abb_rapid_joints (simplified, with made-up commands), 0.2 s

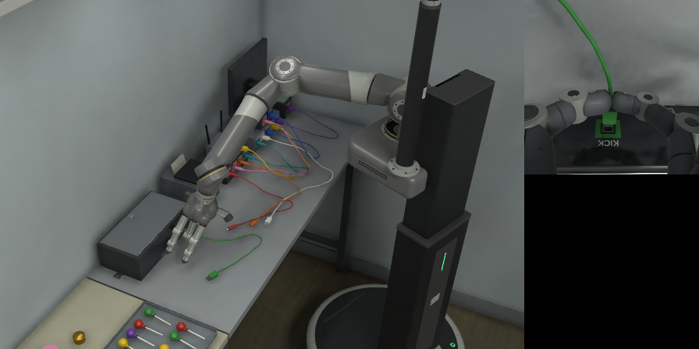R joints -22 87 63 86 -120 72 -19, 406 566 45, 22 12 -97, -38 93 3, 0, tips 0 -13 158, 30 107 170, 0 9 160, -30 107 170. Torso joints 895. Base. Camera -971 1521 1523, 60 -54 -60, -66 -75 1
MoveAbsJ [-22.4,86.7,63.1,85.6,-120.0,71.8,-18.6], v10, fine, tool0;
g_MoveTo 0.0;
Set_thumb [0.0,-12.6,157.7];
Set_index [30.3,107.3,170.0];
Set_middle [0.0,8.9,160.0];
Set_ring [-30.3,107.2,169.6];
Set_torso [894.6];
Set_base [0.0,0.0,0.0];

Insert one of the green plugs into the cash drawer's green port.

MoveAbsJ [-22.6,86.5,62.8,85.5,-120.5,71.7,-18.5], v20, fine, tool0;
g_MoveTo 0.4;
Set_thumb [0.0,-9.9,156.4];
Set_index [30.3,106.6,169.7];
Set_middle [0.0,4.1,157.2];
Set_ring [-30.3,106.6,170.2];
Set_base [0.1,0.0,0.0];
